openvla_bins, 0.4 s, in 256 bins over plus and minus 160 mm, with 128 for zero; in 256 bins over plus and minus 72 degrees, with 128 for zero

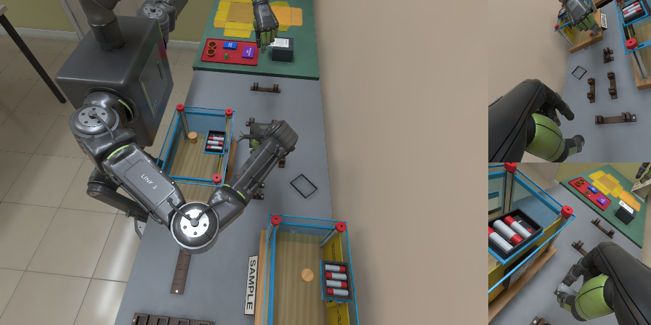R 27 -45 850, -19 54 82, -12 -84 53, 2, tips 15 35 124, 16 59 125, 7 45 63, -10 42 56, -22 42 51. L 64 -435 983, 1 62 79, -34 -74 58, 13, tips 16 -27 124, 15 -66 125, 6 -43 74, -10 -40 66, -22 -39 59. Base. Camera 892, 3 -55 -83

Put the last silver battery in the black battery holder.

69 88 119 126 128 143 0 128 128 128 128 128 128 128 128 128 128 128 128 128 128 128 128 128 128 128 128 128 34 128 128 128 128 128 128 128 128 128 128 128 128 128 128 128 128 128 128
